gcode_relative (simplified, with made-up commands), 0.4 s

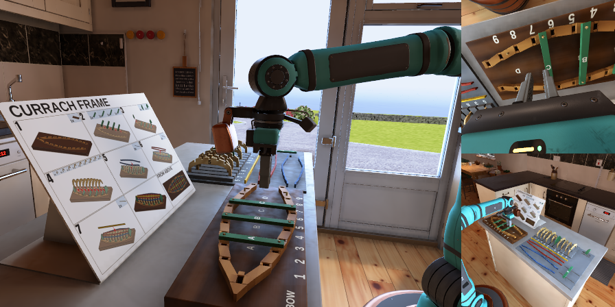R 597 165 93, 0 0 -100, 5 100 0, 21. Camera 573 828 309, 15 -96 -23, -99 -16 3

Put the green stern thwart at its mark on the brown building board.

G91 G1 X-5.3 Y-93.9 Z-0.2
